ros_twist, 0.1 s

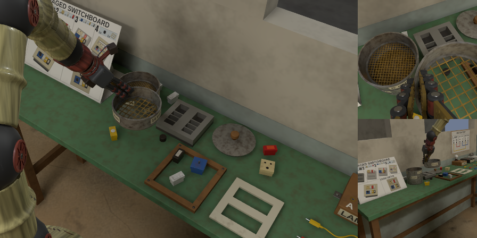R 585 319 202, 58 -11 -81, -21 -98 -2, 6. Camera -44 -421 1056, 55 44 -71, 67 -75 5

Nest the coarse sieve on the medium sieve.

twist: {linear: {x: 0.139, y: 0.188, z: 0.048}, angular: {x: -0.05, y: 0.04, z: 0.39}}
gripper: {position: 0.000}
